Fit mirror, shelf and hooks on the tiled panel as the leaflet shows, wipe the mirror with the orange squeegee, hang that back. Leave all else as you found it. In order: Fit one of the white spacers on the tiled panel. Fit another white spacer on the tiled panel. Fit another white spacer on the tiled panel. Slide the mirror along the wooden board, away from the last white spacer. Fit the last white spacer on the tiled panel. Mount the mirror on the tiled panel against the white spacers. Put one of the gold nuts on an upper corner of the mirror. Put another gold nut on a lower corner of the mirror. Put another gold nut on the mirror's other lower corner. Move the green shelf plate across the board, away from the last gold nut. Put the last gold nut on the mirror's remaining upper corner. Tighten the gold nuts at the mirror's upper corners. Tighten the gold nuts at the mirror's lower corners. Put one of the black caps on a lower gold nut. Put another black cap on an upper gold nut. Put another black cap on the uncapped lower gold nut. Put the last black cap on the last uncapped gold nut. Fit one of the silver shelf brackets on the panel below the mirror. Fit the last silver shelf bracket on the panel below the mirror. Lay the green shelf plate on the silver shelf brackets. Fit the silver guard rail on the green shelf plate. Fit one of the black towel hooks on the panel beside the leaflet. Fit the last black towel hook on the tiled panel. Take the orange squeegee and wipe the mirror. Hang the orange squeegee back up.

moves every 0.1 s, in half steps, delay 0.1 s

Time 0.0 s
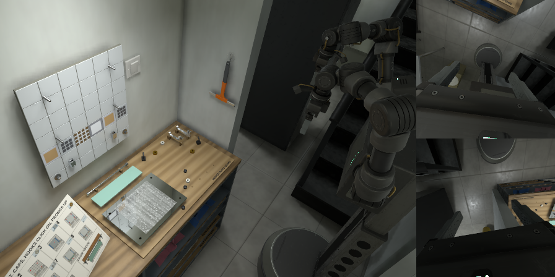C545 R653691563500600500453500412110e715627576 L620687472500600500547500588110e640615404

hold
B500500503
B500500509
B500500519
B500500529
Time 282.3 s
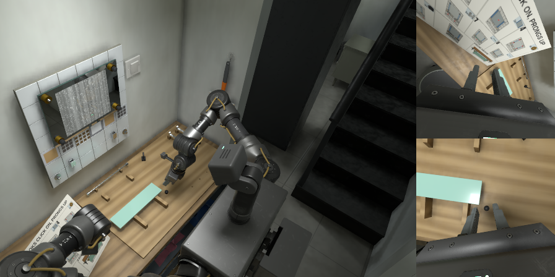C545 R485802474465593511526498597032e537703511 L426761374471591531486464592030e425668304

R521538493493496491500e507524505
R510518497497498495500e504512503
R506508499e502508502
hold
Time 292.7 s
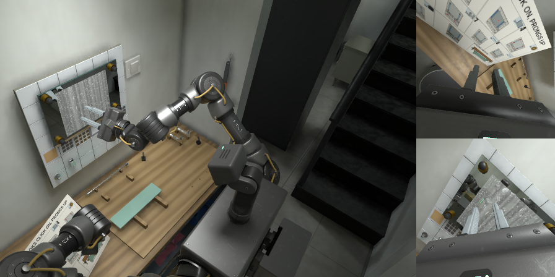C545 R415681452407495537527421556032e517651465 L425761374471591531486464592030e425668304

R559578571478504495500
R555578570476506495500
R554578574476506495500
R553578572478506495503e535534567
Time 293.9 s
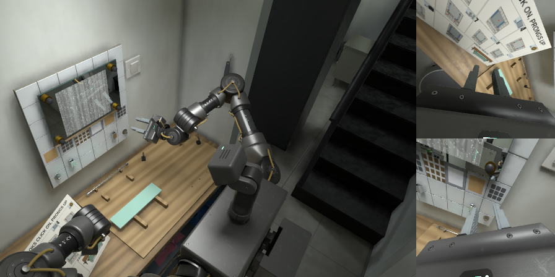C545 R448729495413522544529452583038e546679508 L425761374471591531486464592030e425668304

R551576570480508497497
R549576569480508497500
R548578573480508497500e580564523
R549578571480508497500
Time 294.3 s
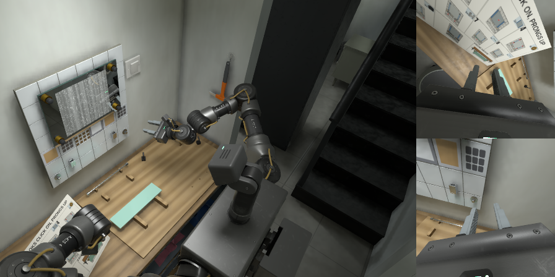C545 R458745510416531546534464587037e564696518 L425761374471591531486464592030e425668304

R549578571480510497500
R549580571480510497500e562556506
R547578573480510497500e554550503
R547578573480510497500
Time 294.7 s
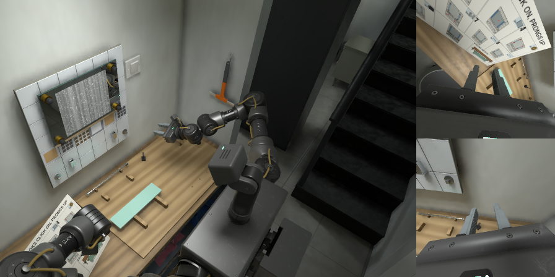C545 R468761524420539546539475589037e578707520 L425761374471591531486464592030e425668304

R545578573482512496500
R545578571482512496500
R545578571482512498500
R545578573482512498500
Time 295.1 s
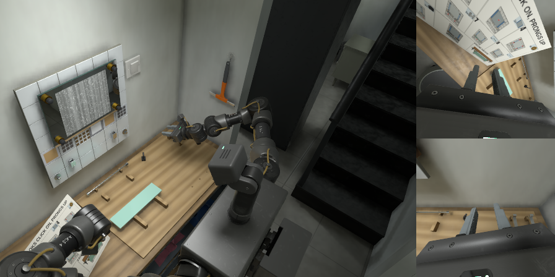C545 R477777540425547547546486588037e586714520 L425761374471591531486464592030e425668304

R545580573482514498500
R543576570482514498500
R538568562484512496500
R529554550488510496500
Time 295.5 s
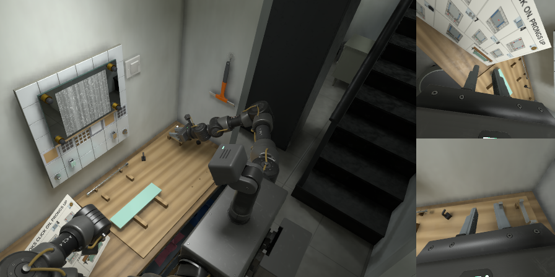C545 R486794554430554547554496584037e588719520 L426761374471591531486464592030e425668304

R520538533492506499500
R513522520496504499500
R507508509
R501502504
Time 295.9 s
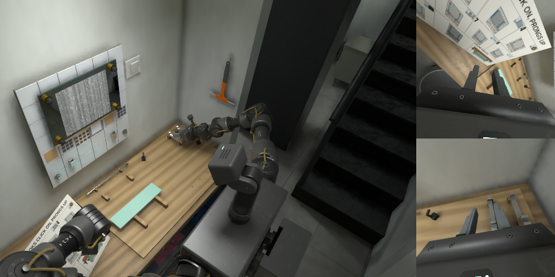C545 R490801561433557547557500582037e587722519 L425761374471591531486464592030e425668304

hold
hold
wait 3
R495524507
R488550516
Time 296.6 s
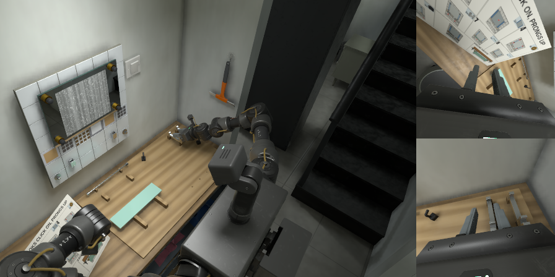C545 R490801561433557547557500582037e587722519 L426761374471591531486464592030e425668304

R485566520
R485562520500498500500
R490550515
R495532509
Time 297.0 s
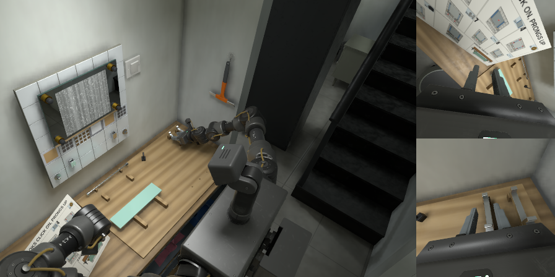C545 R487812565433557547557500582037e579729519 L425761374471591531486464592030e425668304

R497516504
hold
hold
R500500500500500500464
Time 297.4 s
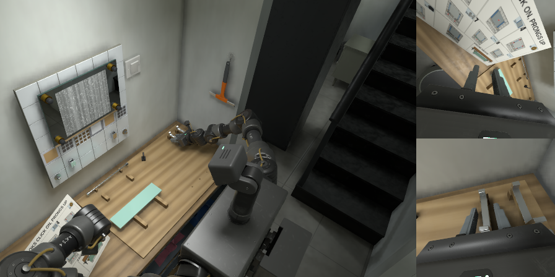C545 R486817566432557546557500582037e576732518 L426761374471591531486464592030e425668304

hold
hold
hold
hold
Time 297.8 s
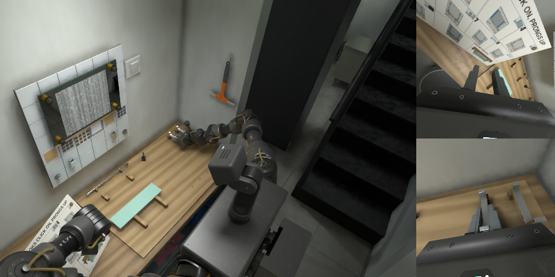C545 R486817566432557546557500582014e576732518 L425761374471591531486464592030e425668304

hold
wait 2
R500480500
R500460500
R499440494
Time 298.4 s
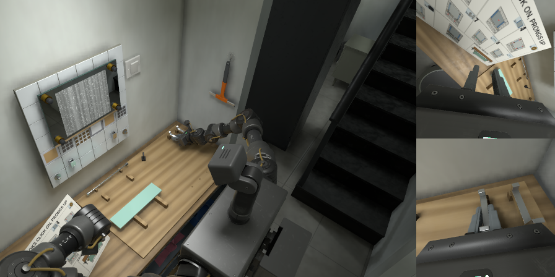C545 R486815566433557546557500582014e576732519 L425761374471591531486464592030e425668304

R494430483
R482428453
R470434423
R464440406498502500500
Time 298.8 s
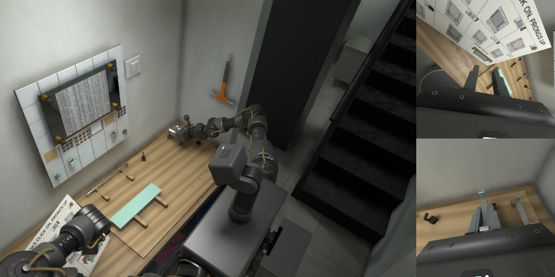C545 R484801560432557547557500582014e582724520 L426761374471591531486464592030e425668304

R459442402e486474502
R459446400e473474502
R459446400e462472501
R459446403
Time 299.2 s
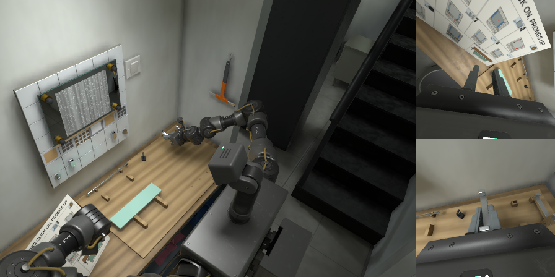C545 R476790540433558547557500582014e580719520 L425761374471591531486464592030e424668304

R455444403
R453446405500502500500
R449448404
R444448406e380450479
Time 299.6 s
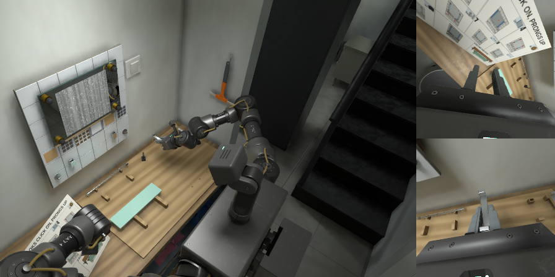C545 R467778520433557547558501582014e569714520 L426761374471591531486464592030e425668304

R442448407
R440446409
R438448411
R436450410e367436425
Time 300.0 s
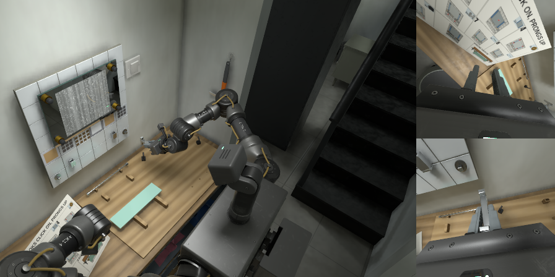C545 R456768502433557547557501582014e545704514 L425761374471591531486464592030e425668304

R431450412e373418408
R431450412e389402396
R433448412e406404388
R435448412e424420391
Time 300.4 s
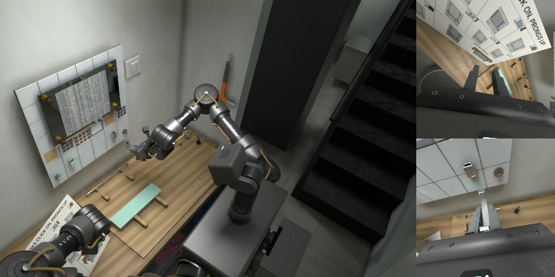C545 R442758484433557547558501582014e520688497 L425761374471591531486464592030e425668304

R435450414e437442397
R435450414e448446394
R433450414e456454397
R431450416
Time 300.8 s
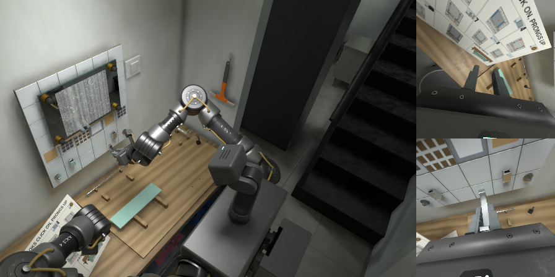C545 R428747466433558547558500581014e507674475 L425761374471591531486464592030e425668304

R428454420
R424464435
R420478451
R418488467
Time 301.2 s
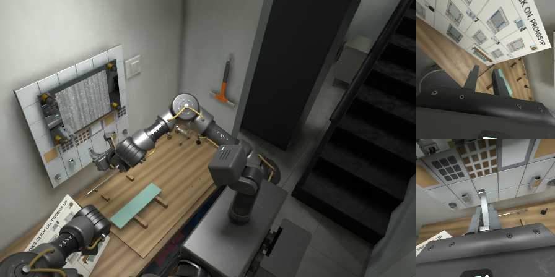C545 R413739451434558547558500581014e499671458 L425761374471591531486464592030e425668304

R418496477
R435498485
R455500490
R476498497
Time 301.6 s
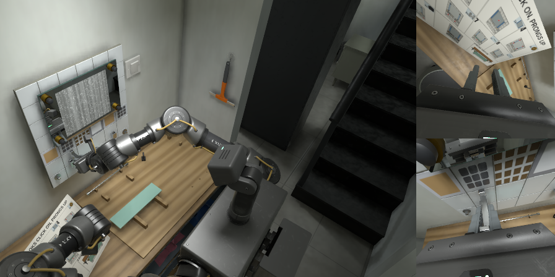C545 R398738447434558547558500581014e492677446 L425761374471591531486464592030e425668304

hold
hold
hold
hold
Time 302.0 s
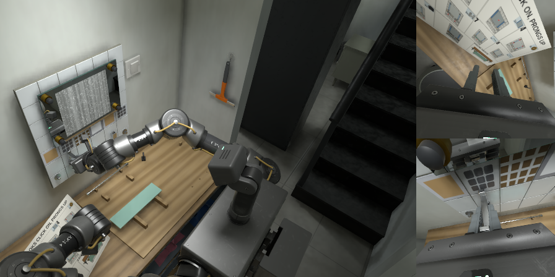C545 R396738446433558547558501582014e491678445 L425761374471591531486464592030e425668304

R500500500502500500500
R502502500
R502506500
R502510500
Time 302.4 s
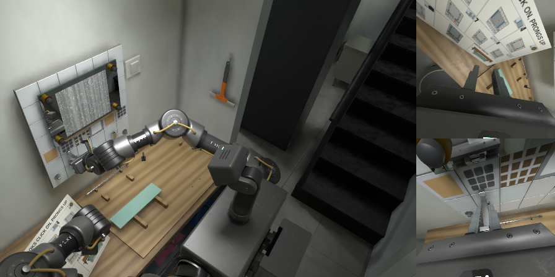C545 R396739446433557548558500582014e491678444 L425761374471591531486464592030e425668304

R500510500502500500500
R500510500
R500510500
R500510500
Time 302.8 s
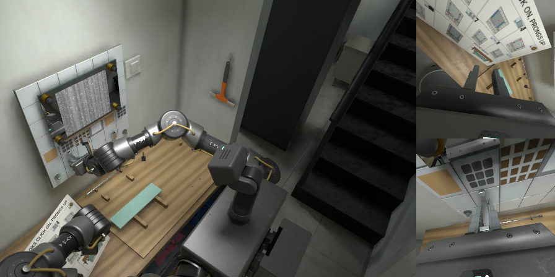C545 R396741447433557548558499582014e490680444 L425761374471591531486464592030e425668304

R502510500
R500514500
R498516502
R498512502
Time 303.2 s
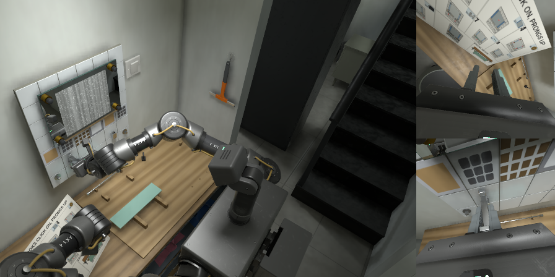C545 R396743446433557548558499582014e490681444 L426761374471591531486464592030e425668304

R500510502
R500510502
R500512502
R500512502
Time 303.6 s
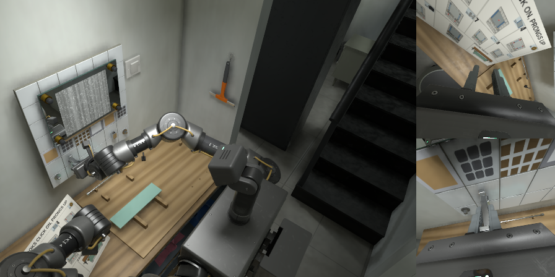C545 R396745446433557548558499582014e489682445 L426761374471591531486464592030e425668304

hold
R498504502
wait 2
R498502502500500500522
hold
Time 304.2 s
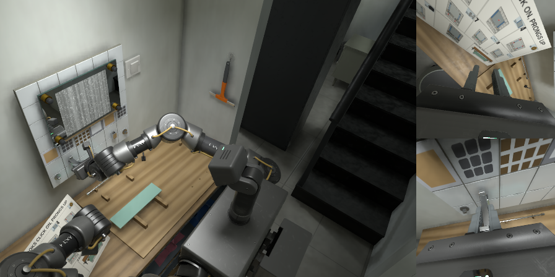C545 R396747446433557548558499582014e489683445 L426761374471591531486464592030e425668304

hold
hold
hold
hold
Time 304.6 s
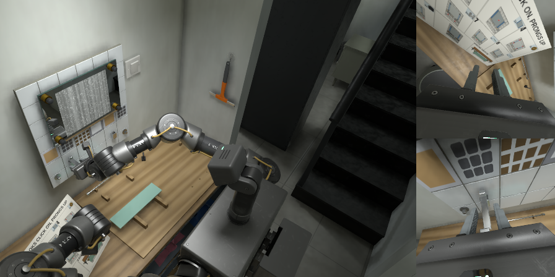C545 R396747447433557548558499581036e489684445 L425761374471591531486464592030e425668304

hold
hold
hold
R520498487
R540496473
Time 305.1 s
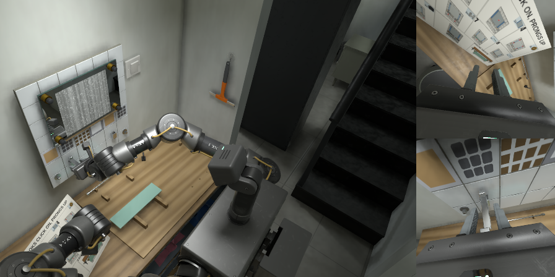C545 R396747447433557548558499582036e489684445 L425761374471591531486464592030e425668304

R560492458
R572490449
R578490446500500500500e514454474
R577494454e517442462
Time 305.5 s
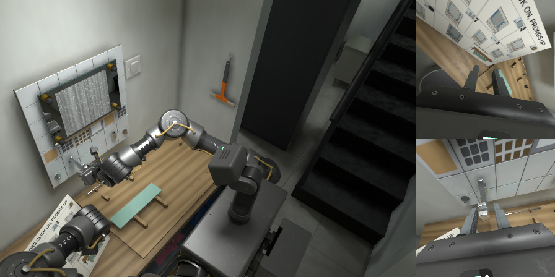C545 R407746439433557548558499582036e491679445 L425761374471591531486464592030e425668304

R577506494e522446485
R575522539498500498500e523464525
R568532576e524478558
R559538597e524492576
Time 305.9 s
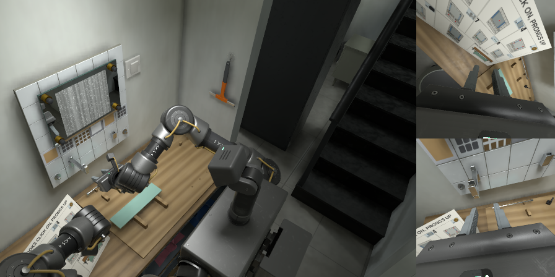C545 R422747436432556547557500582036e495669443 L425761374471591531486464592030e425668304

R555538600499502496500
R553538598
R554538594499500496500
R554538594
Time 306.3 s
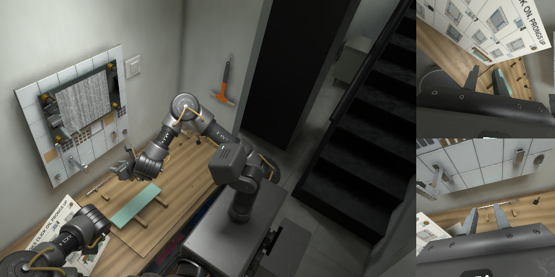C545 R434755456434558547558500582036e500669459 L425761374471591531486464592030e425668304

R555536598498500498500
R553538598498500498500e561540613
R553538598498500498500e577560628
R555538598498500498500e593572628
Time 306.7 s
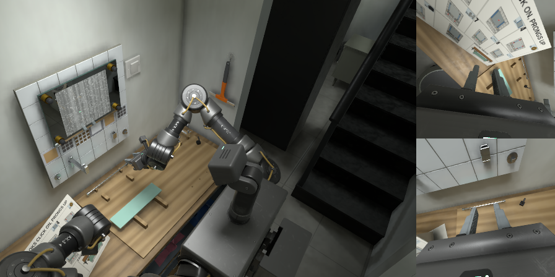C545 R445762476435560546557499582036e510675481 L425761374471591531486464592030e425668304

R555536598498500498500
R555538598e617564603
R554536594498500498500e623562588
R554536594e635574579
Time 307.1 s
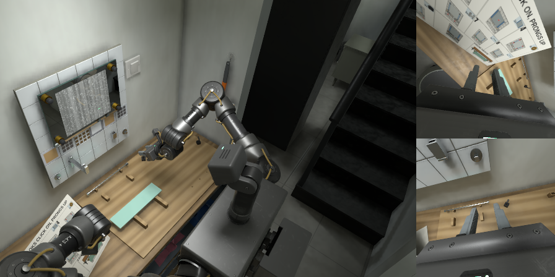C545 R456770496436561546557499582036e531688505 L425761374471591531486464592030e425668304

R552536594e637574563
R553536598498500500500
R553536598498500498500
R553536596498498498500
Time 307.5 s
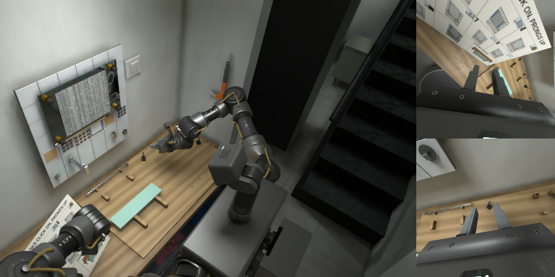C545 R467778515437563545558500581036e557702518 L425761374471591531486464592030e425668304

R554538594
R554536594498498500500e588542508
R552536594498500498500
R553538596
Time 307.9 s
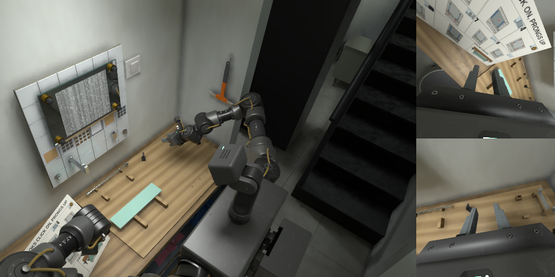C545 R478785535437564544557500582036e577710520 L425761374471591531486464592030e425668304

R551536596
R553536596498500498500
R553536596
R552536592e514512498
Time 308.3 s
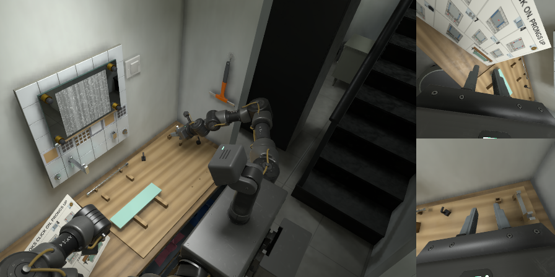C545 R489793555439566544558499582036e587715520 L425761374471591531486464592030e425668304

R547532581498500498500e504510499
R537524568e502516498
R524518546e502518498
R515510526
